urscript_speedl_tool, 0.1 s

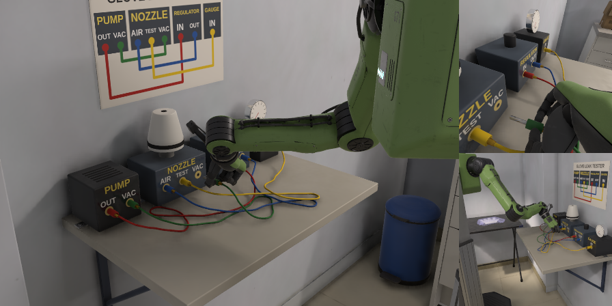R -39 527 1093, -38 90 20, 63 10 77, 3, tips 18 34 106, 19 59 107, 7 45 62, -10 43 56. Base. Camera 570, 0 37 93, 100 1 0

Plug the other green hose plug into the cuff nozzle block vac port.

speedl(in_tool([0.054, 0.027, 0.056, -0.04, 0.07, 0.15]), a=5)
rq_move(255)
set_thumb([0.000, 0.010, -0.010])
set_index([0.000, -0.010, -0.010])
set_middle([0.000, 0.000, 0.000])
set_ring([0.000, 0.000, 0.000])
set_base([0.000, 0.000, 0.00])
